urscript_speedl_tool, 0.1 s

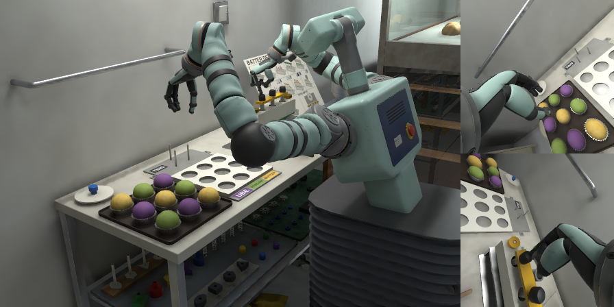R 88 382 1535, -1 100 0, -100 -1 -1, 0, tips 18 37 68, 15 38 104, 5 36 63. L -130 320 1141, 0 100 -1, 85 0 -53, 34, tips 13 -16 104, 20 -63 105, 5 -63 105. Base. Camera 592, -1 37 93, 100 4 0

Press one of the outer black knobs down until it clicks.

speedl(in_tool([0.002, 0.012, 0.031, 0.00, 0.00, 0.00]), a=5) # right
rq_move(255) # right
set_thumb([0.000, 0.000, 0.000]) # right
set_index([0.009, -0.005, -0.001]) # right
set_middle([0.000, 0.000, 0.000]) # right
speedl(in_tool([-0.001, 0.003, -0.001, 0.00, 0.00, 0.00]), a=5) # left
rq_move(146) # left
set_thumb([0.000, 0.000, 0.000]) # left
set_index([0.000, 0.000, 0.000]) # left
set_middle([0.000, 0.000, 0.000]) # left
set_base([0.000, 0.000, 0.00])
